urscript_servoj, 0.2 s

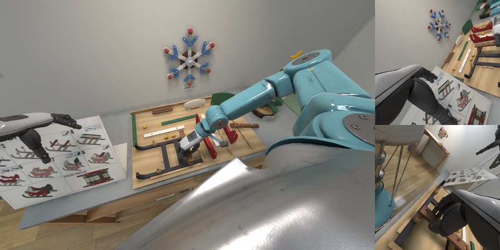R joints 85 67 -123 126 63 -23 -7, 309 -194 92, 2 1 -100, 30 95 1, 19, tips 15 31 124, 23 65 125, 6 65 125. L joints 96 53 -90 112 82 -55 16, 479 157 295, 0 -1 -100, -70 71 0, 96, tips 15 12 123, 21 -106 124, 4 -106 125. Torso joints 394. Base. Head -35 52. Camera 103 -43 624, 51 -35 -79, -57 -82 0
servoj([1.4820, 1.1677, -2.1508, 2.2053, 1.1026, -0.3955, -0.1189]) # right
rq_move(204) # right
set_thumb([0.015, 0.031, 0.124]) # right
set_index([0.023, 0.065, 0.125]) # right
set_middle([0.006, 0.065, 0.125]) # right
servoj([1.6789, 0.9337, -1.5689, 1.9559, 1.4396, -0.9625, 0.2864]) # left
rq_move(0) # left
set_thumb([0.015, 0.012, 0.123]) # left
set_index([0.021, -0.106, 0.124]) # left
set_middle([0.004, -0.106, 0.125]) # left
set_torso([0.394])
set_base([0.000, 0.000, 0.0000])
set_head([-0.6075, 0.9069])

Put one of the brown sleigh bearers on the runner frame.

servoj([1.4656, 1.1599, -2.1486, 2.1928, 1.0893, -0.3861, -0.1139]) # right
rq_move(243) # right
set_thumb([0.016, 0.043, 0.120]) # right
set_index([0.022, 0.058, 0.123]) # right
set_middle([0.006, 0.059, 0.122]) # right
set_base([0.000, 0.000, 0.0001])
